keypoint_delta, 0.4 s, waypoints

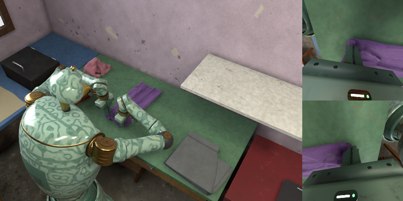R -171 1254 1012, -15 99 7, -53 -2 -85, 4. L -265 1256 1106, 12 99 -11, 59 2 81, 4. Base. Camera 1296, 0 72 69, 100 0 0

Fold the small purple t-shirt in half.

R504456505512498518509503510 L504458504511497517505501511 B500500500
